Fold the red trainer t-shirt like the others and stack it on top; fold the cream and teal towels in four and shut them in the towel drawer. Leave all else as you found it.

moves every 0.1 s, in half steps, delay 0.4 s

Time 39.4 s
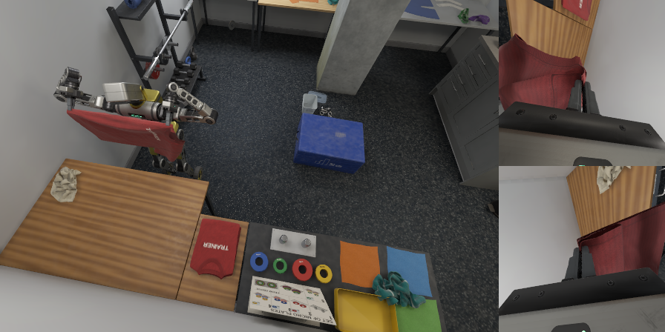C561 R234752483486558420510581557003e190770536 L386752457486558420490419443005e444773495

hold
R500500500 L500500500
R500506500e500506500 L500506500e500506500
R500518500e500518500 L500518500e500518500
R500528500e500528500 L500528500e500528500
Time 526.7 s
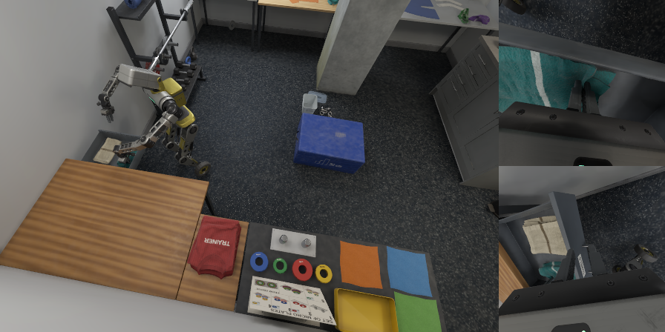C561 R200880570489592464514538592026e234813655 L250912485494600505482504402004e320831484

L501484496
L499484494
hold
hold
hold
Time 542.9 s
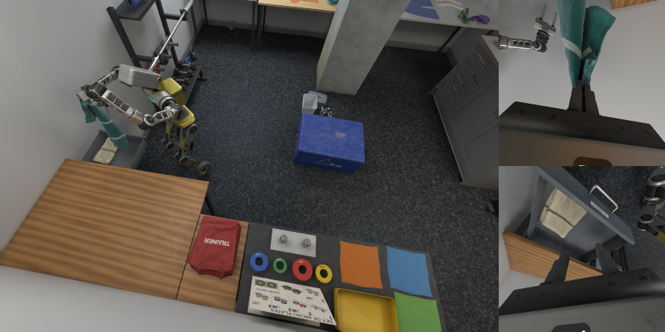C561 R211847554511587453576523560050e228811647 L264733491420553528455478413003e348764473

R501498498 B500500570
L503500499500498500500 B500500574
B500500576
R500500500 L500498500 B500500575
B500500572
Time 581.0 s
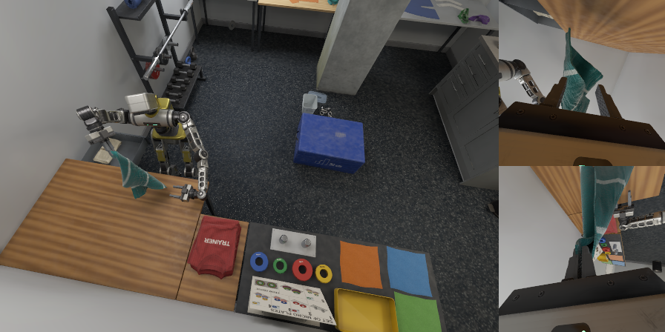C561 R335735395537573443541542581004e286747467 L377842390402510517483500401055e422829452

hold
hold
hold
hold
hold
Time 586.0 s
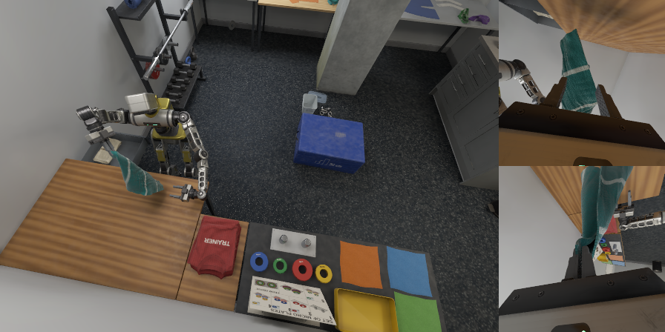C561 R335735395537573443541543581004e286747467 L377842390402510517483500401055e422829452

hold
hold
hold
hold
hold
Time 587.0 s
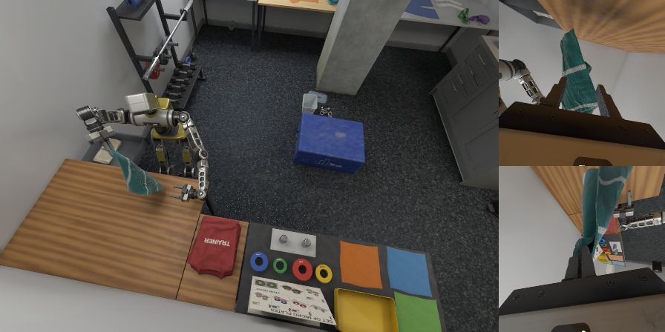C561 R335735395537573443541543581004e286747467 L377842390402510517483500401055e422829452

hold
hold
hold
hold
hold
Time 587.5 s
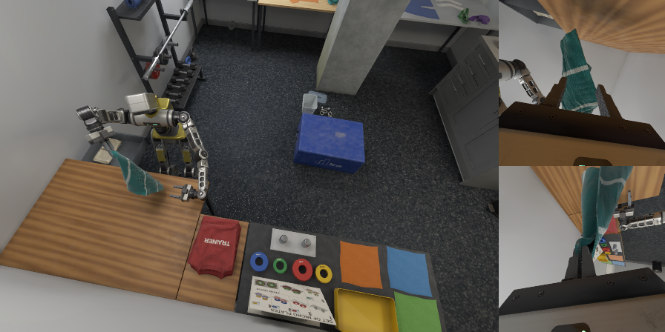C561 R335735395537573443541543581004e286747467 L377842390402510517483500401055e422829452

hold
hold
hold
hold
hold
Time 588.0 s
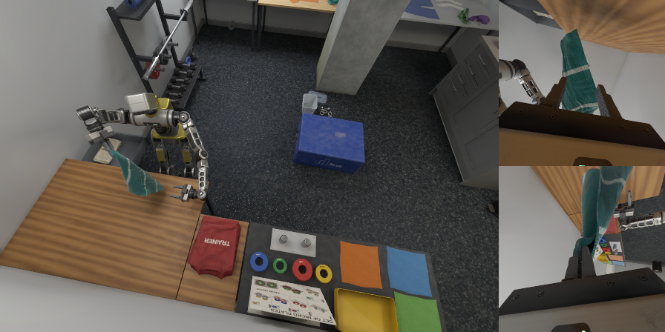C561 R335735395537573443541543581004e286747467 L377842390402510517483500401055e422829452

R500500500502504497500
R500500500504510493500
R500500500508516488500
R500498500510520485500
R500498500512524482500
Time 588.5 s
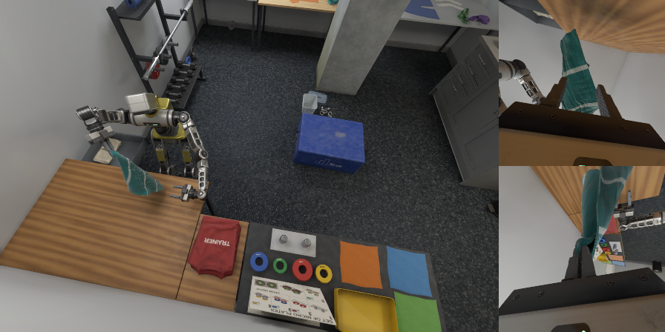C561 R335735395537573443541542581004e286747467 L377842390402510517483500401055e422829452

R502500501515528478500
R500500500515534474500
R500500500517536471500
R500500500520538470500
R500500500521540468500
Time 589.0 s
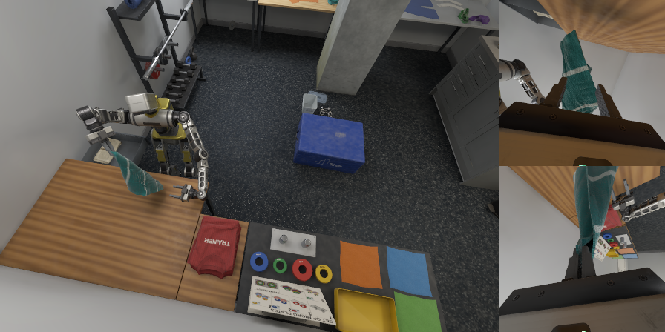C561 R335735395537574443560528575004e287746467 L377842390402510517483500401055e422829452

R500498500518542469500
R498498499518542469500
R500500500521540468500
R502500501521540468500
R500500500521540468500
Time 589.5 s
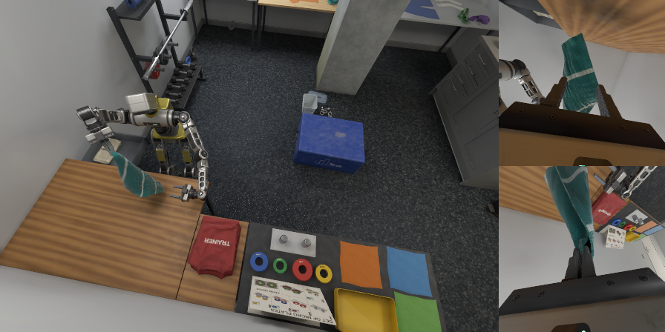C561 R335735395537573443588493547003e286746467 L377842390402510517483500401055e422829452

R499498502520540467500
R500500500520542467500
R500500500521542468500
R502500501521540468500
R502500501521540468500
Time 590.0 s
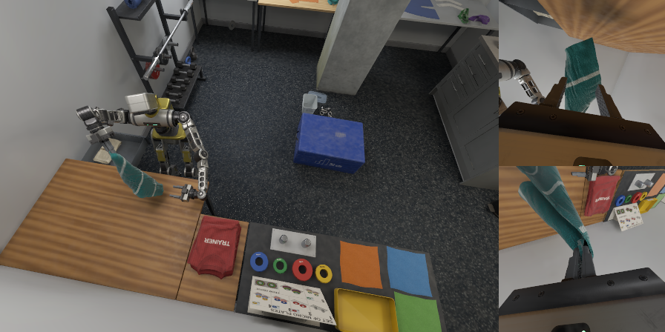C561 R335735395537573443591460508003e286746468 L377842390402510517483500401055e422829452

R498500499520542467500
R498500499518542469500
R499498502520540470500
R499498502520538470500
R500500500518534473500
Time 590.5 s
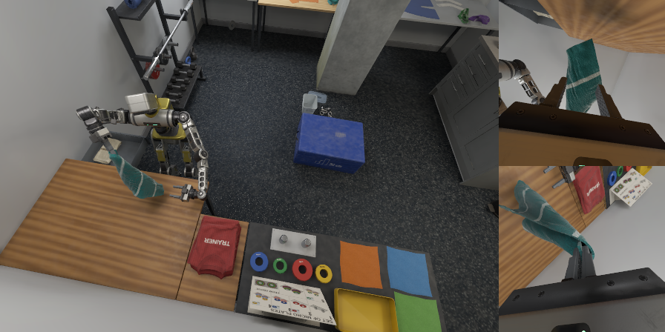C561 R335735395537574443574440469003e286746468 L377842390402510517483500401055e422829452

R500500500516530477500
R502500501515528478500
R502500501512526479500
R500500500510520482500
R498500499509516487500
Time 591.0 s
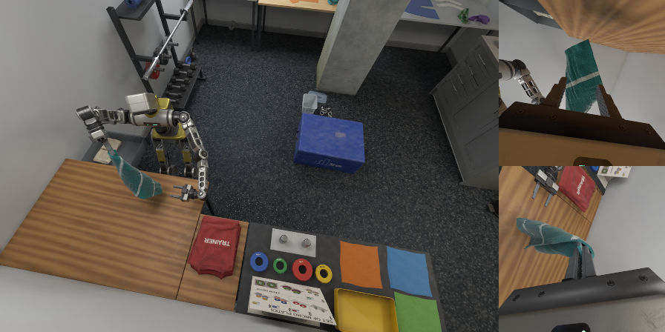C561 R335735395537574443539432438003e286746468 L377842390402510517483500401055e422829452

R500498500507514490500
R502498501506512492500
R500500500504510493500
R498500499503508495500
hold
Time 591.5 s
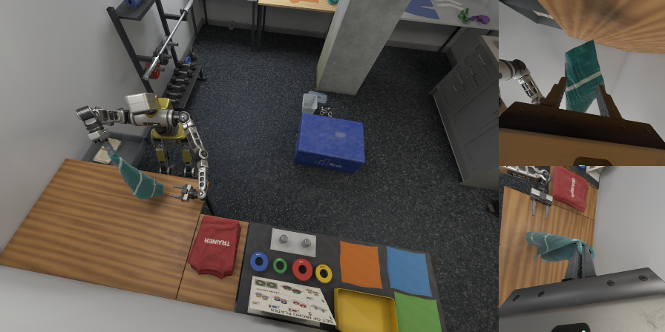C561 R335735395537573443513435425003e286746468 L377842390402510517483500401055e422829452

hold
hold
hold
hold
hold
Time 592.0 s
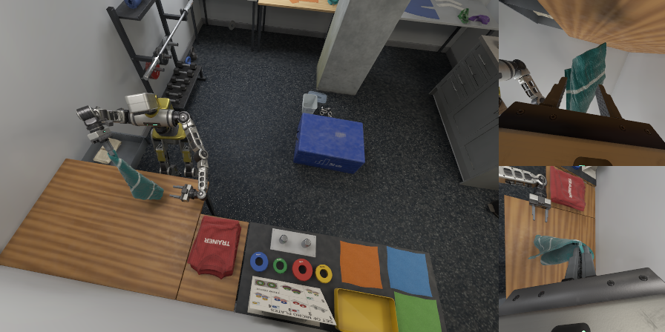C561 R335735395536574443507437423003e287746468 L377842390402510517483500401055e422829452

hold
hold
hold
hold
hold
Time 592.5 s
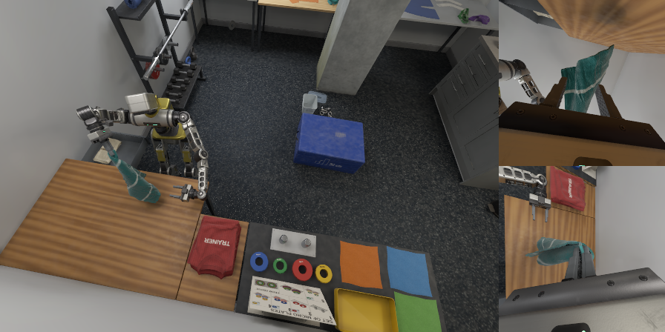C561 R335735395536574443507437423003e287746468 L377842390402510517483500401055e422829452

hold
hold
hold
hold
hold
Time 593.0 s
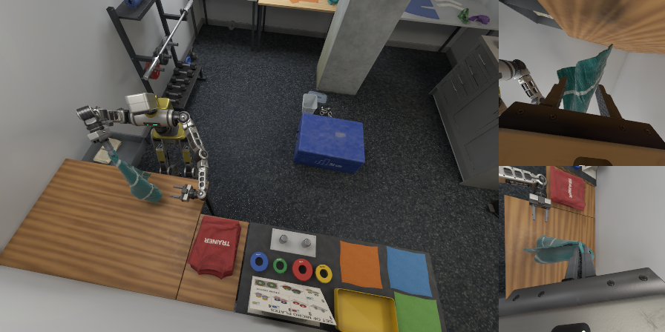C561 R335735395536574443507437423003e287746468 L377842390402510517483500401055e422829452

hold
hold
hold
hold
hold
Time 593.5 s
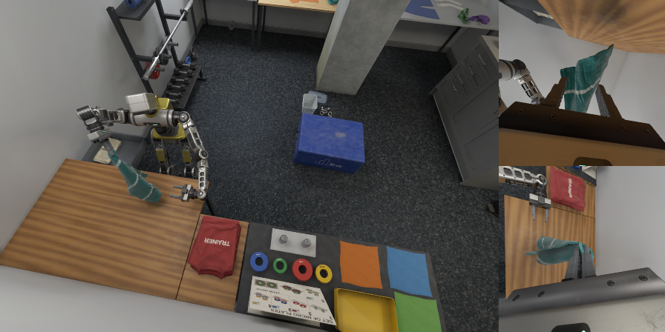C561 R335735395536574443507437423003e287746468 L377842390402510517483500401055e422829452

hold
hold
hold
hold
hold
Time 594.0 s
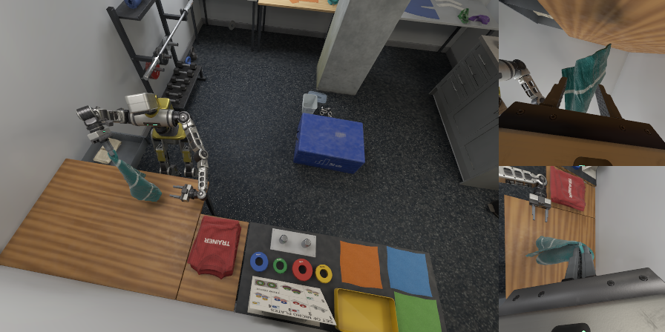C561 R335735395536574443507437423003e287746468 L377842390402510517483500401055e422829452

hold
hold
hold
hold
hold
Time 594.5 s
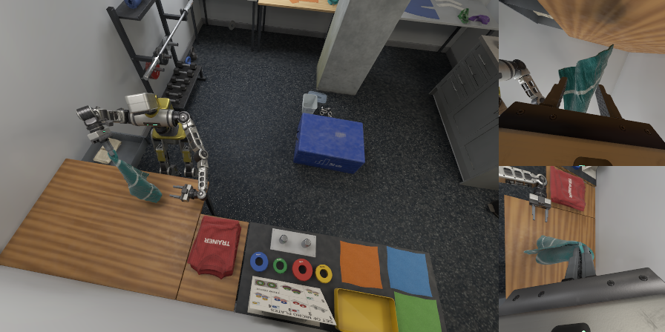C561 R335735395536574443507437423003e287746468 L377842390402510517483500401055e422829452

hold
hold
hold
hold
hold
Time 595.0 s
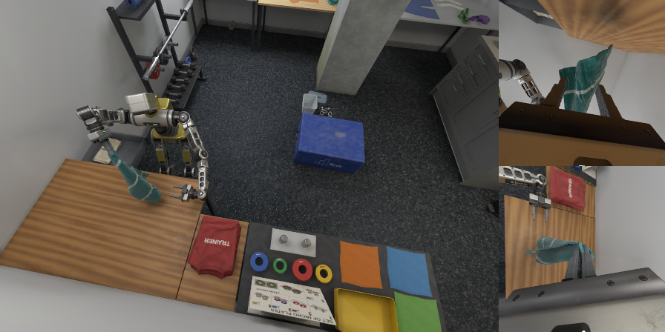C561 R335735395536574443507437423003e287746468 L377842390402510517483500401055e422829452

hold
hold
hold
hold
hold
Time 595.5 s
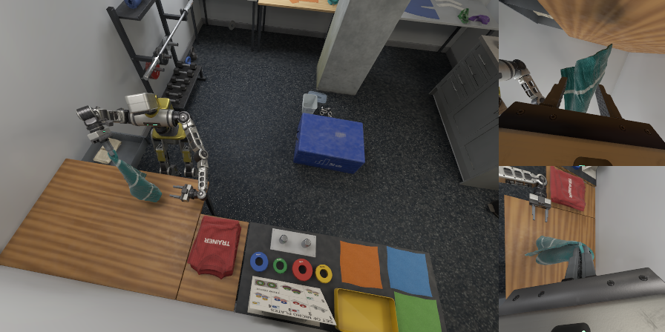C561 R335735395536574443507437423003e287746468 L377842390402510517483500401055e422829452

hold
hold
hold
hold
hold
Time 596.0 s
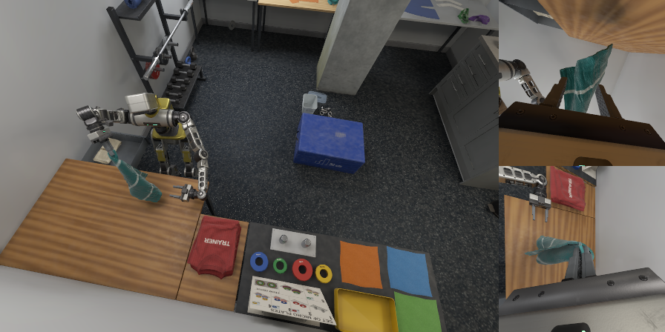C561 R335735395536574443507437423003e287746468 L377842390402510517483500401055e422829452

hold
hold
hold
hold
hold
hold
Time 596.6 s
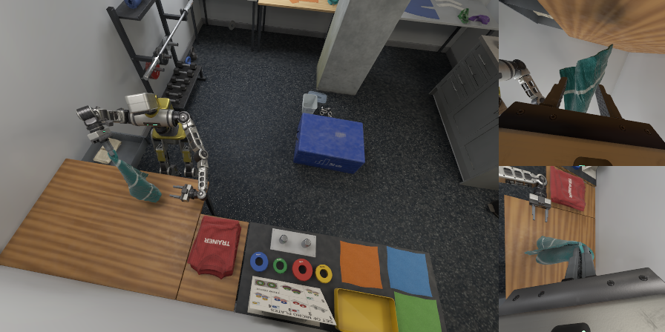C561 R335735395536574443507437423003e287746468 L377842390402510517483500401055e422829452

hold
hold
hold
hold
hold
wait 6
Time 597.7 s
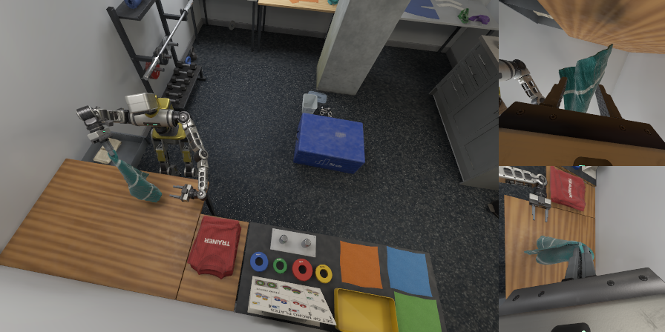C561 R335735395536574443507437423003e287746468 L377842390402510517483500401055e422829452

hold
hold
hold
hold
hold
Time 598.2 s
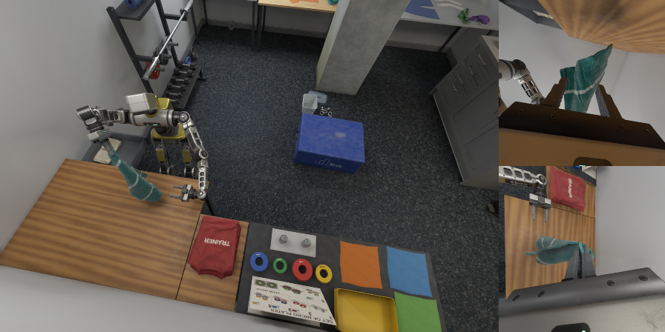C561 R335735395536574443507437423003e287746468 L377842390402510517483500401055e422829452

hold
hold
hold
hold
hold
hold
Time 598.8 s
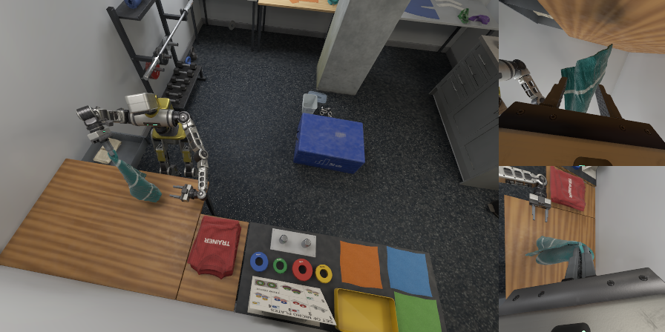C561 R335735395536574443507437423003e287746468 L377842390402510517483500401055e422829452

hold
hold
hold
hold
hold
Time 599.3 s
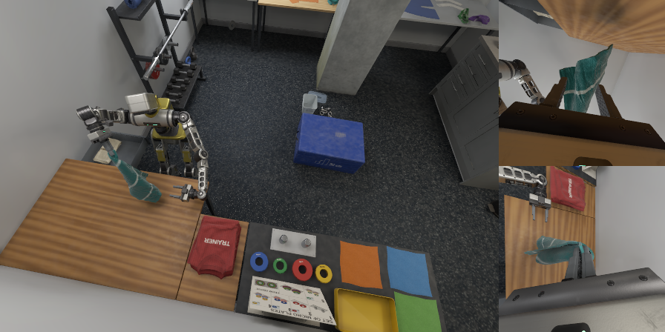C561 R335735395536574443507437423003e287746468 L377842390402510517483500401055e422829452

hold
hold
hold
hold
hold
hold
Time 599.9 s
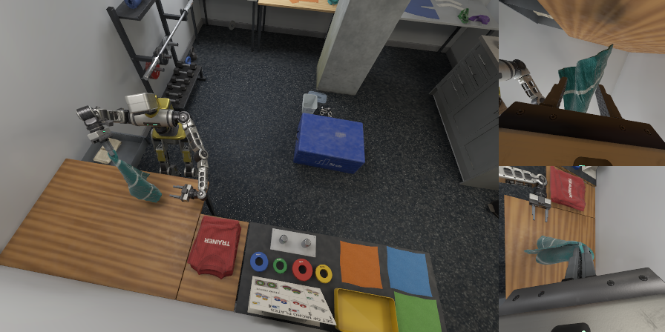C561 R335735395536574443507437423003e287746468 L377842390402510517483500401055e422829452

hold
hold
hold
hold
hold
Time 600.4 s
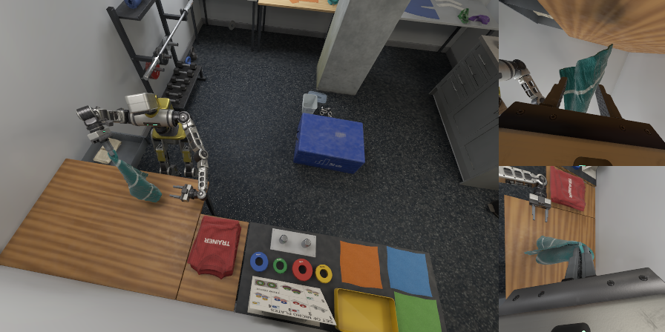C561 R335735395536574443507437423003e287746468 L377842390402510517483500401055e422829452

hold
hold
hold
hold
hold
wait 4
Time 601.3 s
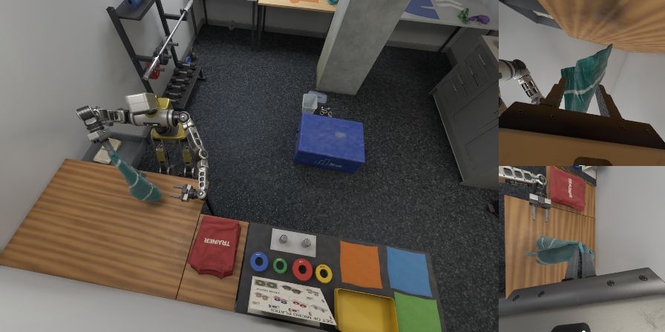C561 R335735395536574443507437423003e287746468 L377842390402510517483500401055e422829452

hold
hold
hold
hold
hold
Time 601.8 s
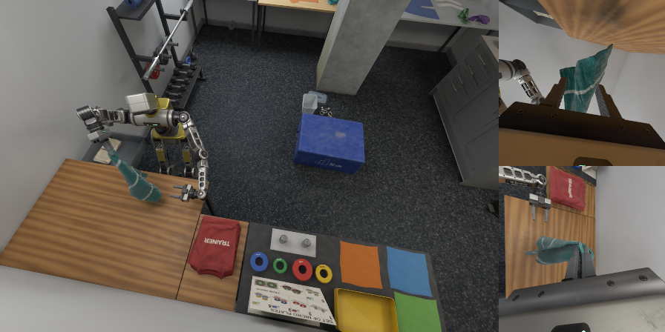C561 R335735395536574443507437423003e287746468 L377842390402510517483500401055e422829452

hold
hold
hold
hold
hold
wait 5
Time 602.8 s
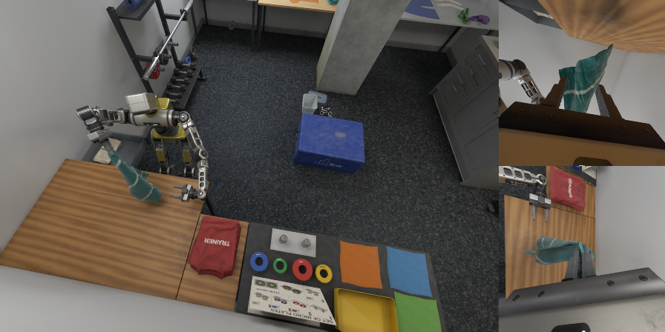C561 R335735395536574443507437423003e287746468 L377842390402510517483500401055e422829452

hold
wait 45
L499498512502492501500
L499494526502482501500
L500492536501478503500
L498488542501476503500
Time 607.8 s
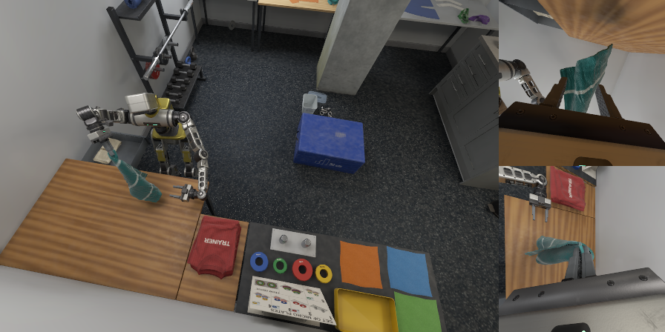C561 R335735395536574443507437423003e287746468 L377842390402510517483500401055e422829452

L496488545501474503500
L493486546499472502500e566510588
L486486546499472502500e558498582
L477486545501472503500
R500500500 L470486540501472503500
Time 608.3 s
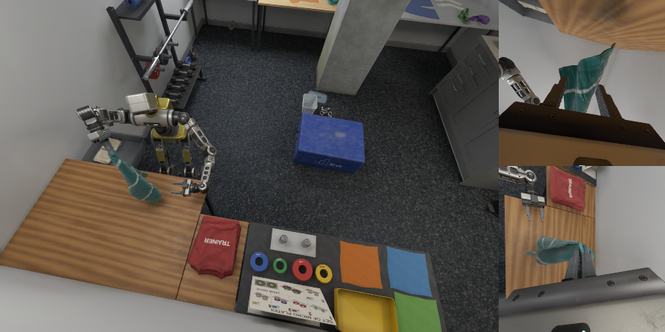C561 R335735395536574443507437423003e287746468 L377841397400508502498501400055e437838468

L464486539499472502500
R500500500 L460486538497472501500
L460488538499472502500
L461488536499474502500
L464490531499476502500
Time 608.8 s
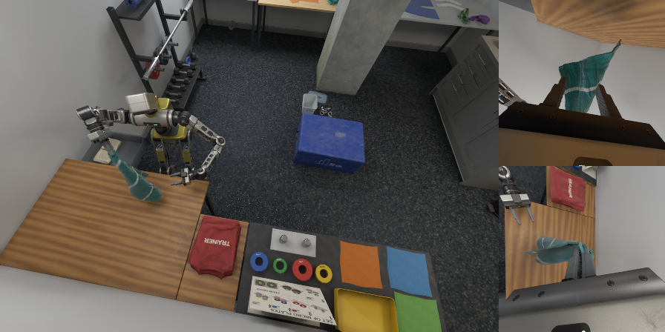C561 R335735395536574443507437423003e286746468 L372837409403507475525501403055e452838490

L466492525500476500500
L468490519499480502500
L477490513499486502500
L482494509499488502500
L484498506500488500500
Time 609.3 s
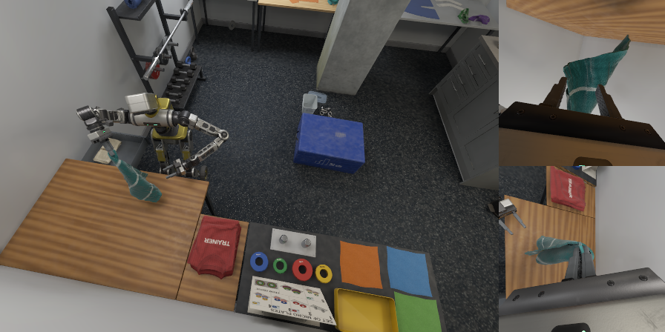C561 R335735395536574443507437423003e286746468 L361834419414506450550500414055e459828498

R500500500501500498500 L482498505500490500500
L477498506500488500500
R500500500 L463496509499482502500
L449494511499476502500
L443494513500472500500
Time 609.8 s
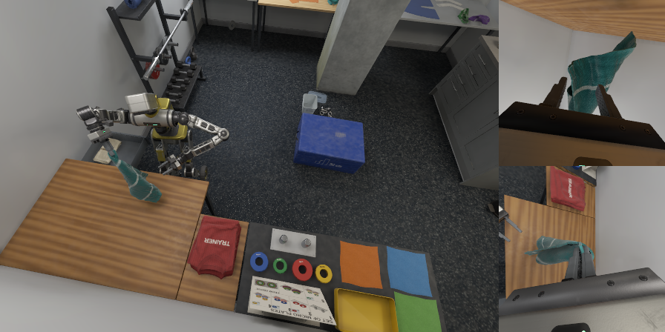C561 R335735395536574443507437423003e286746468 L355832422421505439561500421055e461818492

L450496510500474500500
L471500504500484500500
hold
hold
hold
